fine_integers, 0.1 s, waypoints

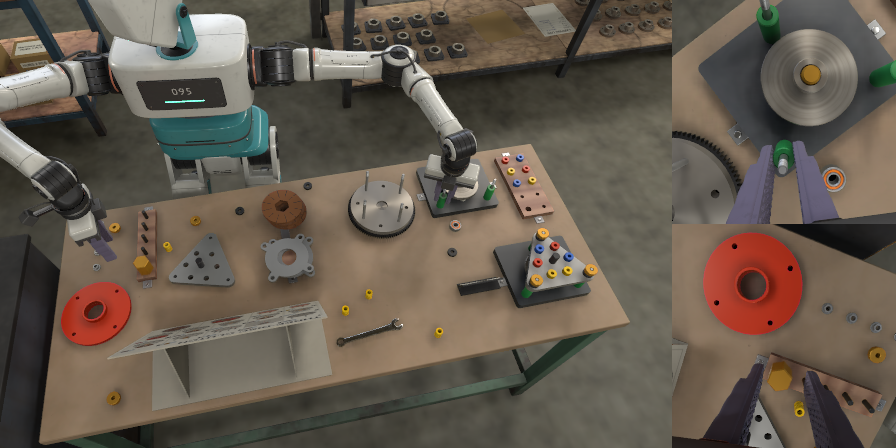R 481 -186 162, 0 0 -100, -94 -34 0, 44. L 319 674 62, -14 6 -99, 36 93 0, 21. Base. Camera 1089 318 1157, -54 4 -84, 7 100 0
48071,-18633,16222,-25682,18090,21,4443,31860,67365,6162,-5527,-29380,-430,2075,0,0,0

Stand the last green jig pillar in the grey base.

48083,-18574,16219,-25712,17937,-37,4443,31862,67374,6083,-5537,-29456,-388,2875,2,-2,-2
